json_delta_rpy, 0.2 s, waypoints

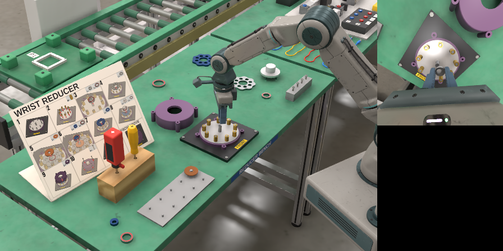R 534 282 80, -1 0 -100, 91 -41 0, 24. Base. Camera -707 1140 1152, 70 -41 -59, -51 -86 0

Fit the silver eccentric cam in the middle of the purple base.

{"arm": {"position": {"x": -1.3, "y": 6.4, "z": -7.7}, "rotation": {"roll": 0.0, "pitch": -0.1, "yaw": -5.0}, "grip": 0.00}}
